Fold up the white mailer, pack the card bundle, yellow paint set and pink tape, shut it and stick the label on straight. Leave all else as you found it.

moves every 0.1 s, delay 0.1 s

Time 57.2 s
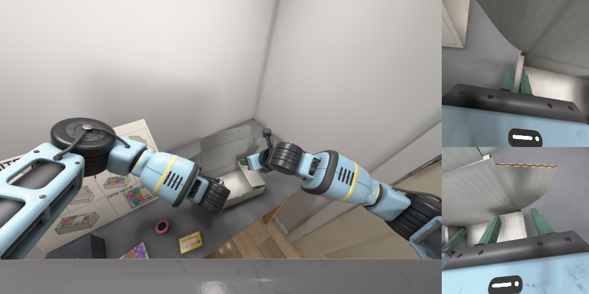C547 R528620342473576559592502539063e612586275 L483637323476577559593500537009e430557301 E500547

R499519501496492508481
R494512499498495506500
R494507498499498502489
R497511497501502497500
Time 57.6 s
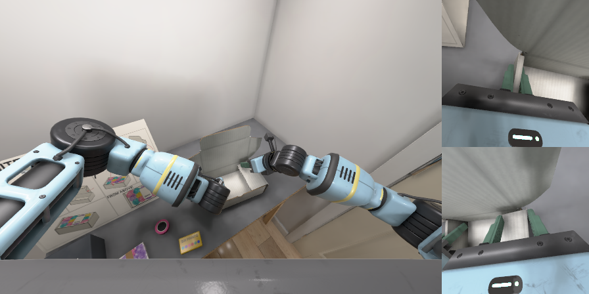C547 R527627342459575552586514548045e614587271 L483637324476577559593500537009e429557301 E500547

R501515499503506493492 L500500500
R504518499503508491500
R505519499502508491493
R506515501502506494500e494505501
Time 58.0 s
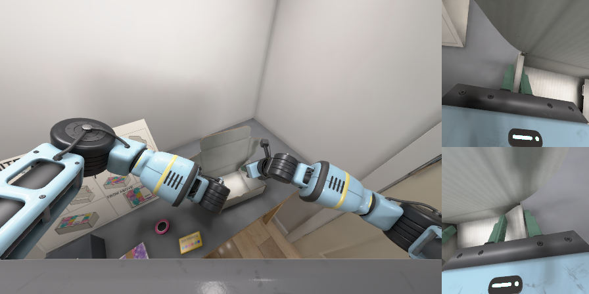C547 R528632342468576557590506543037e611591271 L483637323476578558593500538009e429557301 E500547

R505514501500502497496
R506512503 L500499500503500500500
R505510504500500500496 L500500500
R507506504500501499500
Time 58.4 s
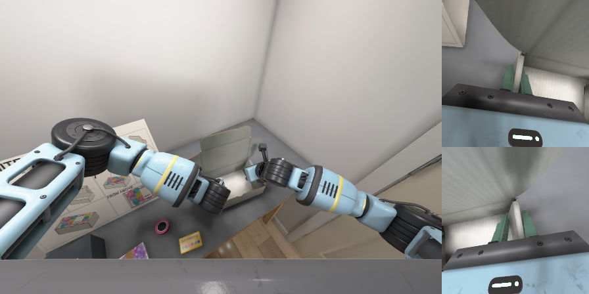C547 R529637342474576559592501539026e610592271 L483637323476577559593500538009e430557301 E500547

R507503504500501498490
R507500504500501498490
R506499503500501498490
R505499503500501497491
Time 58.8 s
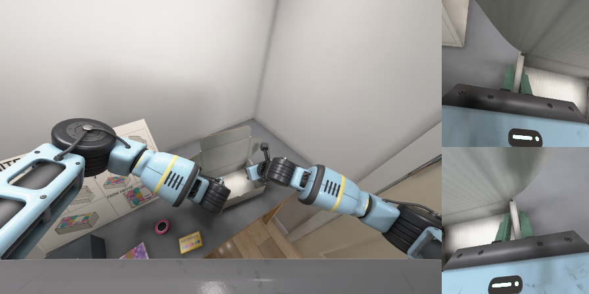C547 R530637343473576559592502539019e611592270 L483637324476577559593500538009e430557301 E500547

R503499502501501497493
R502500502501501498494
R501500501500500499495
hold
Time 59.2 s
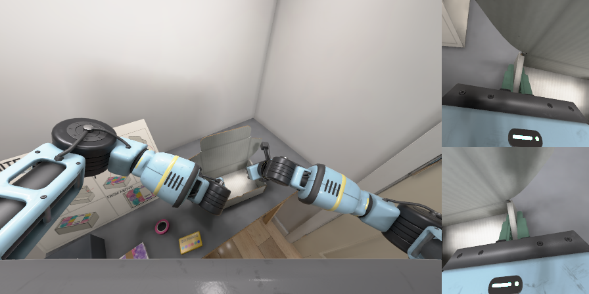C547 R531636343475577559592500538009e611592270 L483637323476577560593500538009e430557301 E500547

hold
R501507501
R501514501500501500500
R502520501
R502525501
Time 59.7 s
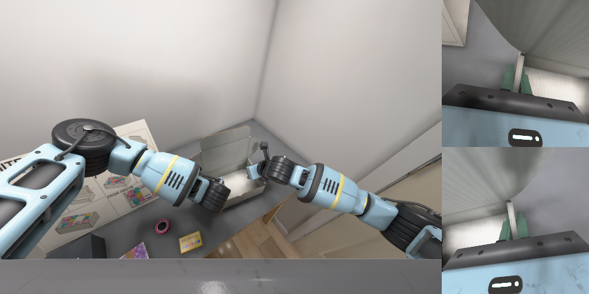C547 R531637344475577559592500539008e610592271 L483638324475578558592500538009e430557301 E500547

R503526501
R503526501499501500510
R503526500499501499506
R502519503
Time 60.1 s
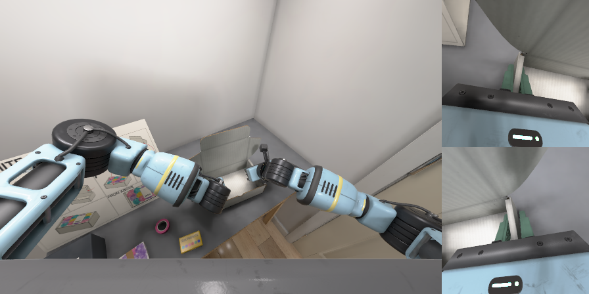C547 R531639343475577558592500539019e610593270 L483638324476577558592500538009e430557301 E500547

R501520503
R501521503
hold
hold
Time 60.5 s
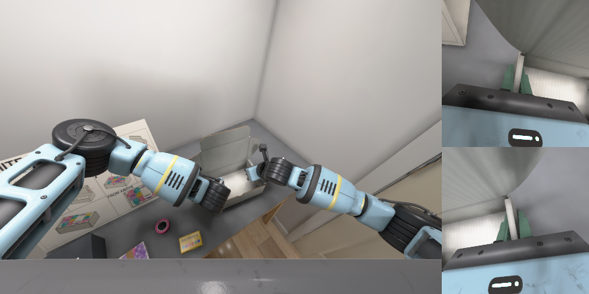C547 R531640343476579557592500539015e610593271 L483638324475577558592500539009e430557302 E500547

R501507504504501502510 L501498502501501500516
R501493504 L502496501
R500479504e506493500 L502485501
R500467501 L502472499501500500500
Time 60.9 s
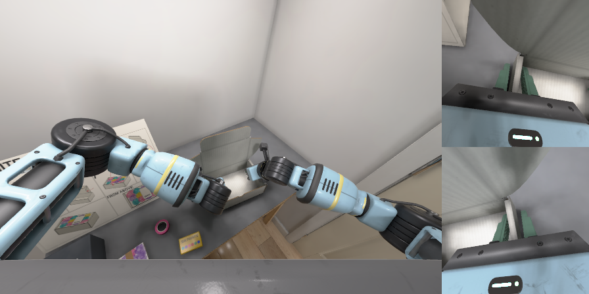C547 R531637342476579557592500538025e610592270 L483636323476577559592500538025e430557300 E500547

R502463492 L503465493e500478502
R506463486500500500475 L504464485500500500475e501477502
R516463485498498499500 L501463478497501499500e494478500
R525465485494497497500 L493466472494503498500e482479498
